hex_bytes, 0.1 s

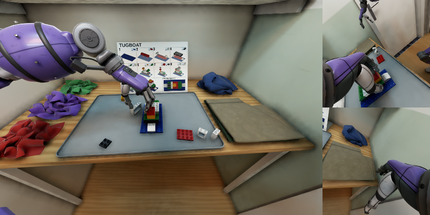R 451 204 161, 0 100 0, 48 0 88, 96, tips 15 -12 123, 21 106 124, 4 106 125, -13 107 122. L -81 242 303, 0 100 -1, -100 0 9, 40, tips 15 -19 124, 24 -74 125, 6 -74 125, -10 -40 62. Base. Head 21 39. Camera 369, 0 63 77, 100 0 0

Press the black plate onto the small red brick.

8008008008008008000008008008008008008008008008008008008008138188347FF7FA81894E800800800800800800800800800800800800800800800800800
